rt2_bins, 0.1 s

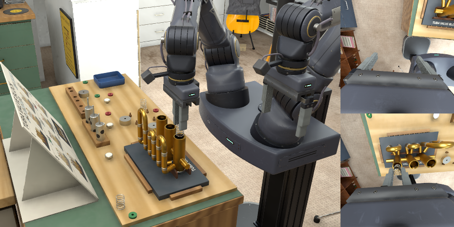R 422 172 1044, 0 0 -100, 0 -100 0, 21. L 266 377 1124, 0 0 -100, 0 -100 0, 110. Base. Camera 856 996 1583, -39 -79 -48, -90 44 1

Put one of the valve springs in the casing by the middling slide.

0 128 128 128 128 128 128 211 128 128 128 128 128 128 0 128 128 128
